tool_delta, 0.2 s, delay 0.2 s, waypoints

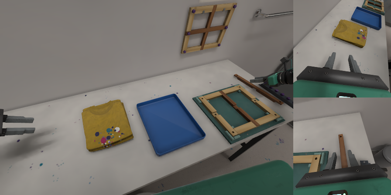R 670 520 645, -35 65 67, 89 1 46, 38. L -435 429 265, 61 68 41, 57 -1 -82, 43. Base. Camera 572, 0 72 69, 100 0 0

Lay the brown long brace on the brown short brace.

R494500505500499499500 L499500500500500500500 B500501500
